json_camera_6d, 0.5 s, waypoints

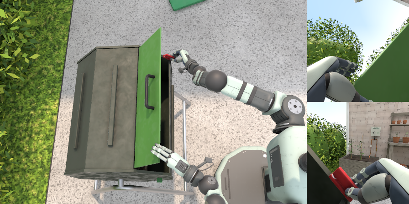R 102 -243 1541, -71 -1 70, 7 -100 5, 5, tips 14 27 105, 18 45 106, 2 43 105, -10 39 103. L 38 193 1087, -61 -19 77, 56 59 58, 81, tips 13 10 103, 18 -89 104, 3 -90 105, -11 -90 102. Camera 2286, -10 -34 -94
{"right": {"position": [0.102, -0.243, 1.541], "rotation": [-0.701, -0.088, -0.708, 0.070, -0.996, 0.055], "gripper": 0.005, "thumb": [0.014, 0.027, 0.105], "index": [0.018, 0.045, 0.106], "middle": [0.002, 0.043, 0.105], "ring": [-0.010, 0.039, 0.103]}, "left": {"position": [0.038, 0.193, 1.087], "rotation": [0.563, -0.787, 0.253, 0.560, 0.588, 0.584], "gripper": 0.081, "thumb": [0.013, 0.010, 0.103], "index": [0.018, -0.089, 0.104], "middle": [0.003, -0.090, 0.105], "ring": [-0.011, -0.090, 0.102]}}

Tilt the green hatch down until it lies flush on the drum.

{"right": {"position": [0.153, -0.236, 1.535], "rotation": [-0.687, -0.192, -0.701, 0.146, -0.981, 0.126], "gripper": 0.020, "thumb": [0.014, 0.019, 0.104], "index": [0.017, 0.056, 0.105], "middle": [0.002, 0.054, 0.105], "ring": [-0.010, 0.049, 0.102]}, "left": {"position": [0.082, 0.223, 1.159], "rotation": [0.557, -0.792, 0.251, 0.560, 0.581, 0.590], "gripper": 0.081, "thumb": [0.013, 0.010, 0.103], "index": [0.018, -0.089, 0.104], "middle": [0.003, -0.089, 0.105], "ring": [-0.011, -0.090, 0.102]}}
